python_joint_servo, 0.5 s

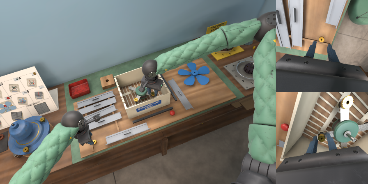R joints -43 123 39 119 -73 71 -57, 659 -355 77, 0 0 -100, 96 27 0, 31. L joints 108 34 -105 106 -77 81 -50, 739 60 82, 0 0 -100, -87 49 -1, 37. Torso joints 459. Base. Camera 289 65 879, 45 -38 -81, -75 -65 -11
right.servo_j([-0.745, 2.147, 0.678, 2.077, -1.279, 1.245, -0.998])
right.gripper.move(0.031)
left.servo_j([1.889, 0.588, -1.840, 1.851, -1.349, 1.405, -0.869])
left.gripper.move(0.037)
torso.move(0.459)
base.move(0.000, 0.000, 0.000)

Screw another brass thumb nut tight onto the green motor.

right.servo_j([-0.803, 2.113, 0.761, 2.079, -1.312, 1.298, -2.048])
left.servo_j([1.889, 0.588, -1.840, 1.850, -1.348, 1.406, -0.869])
torso.move(0.458)
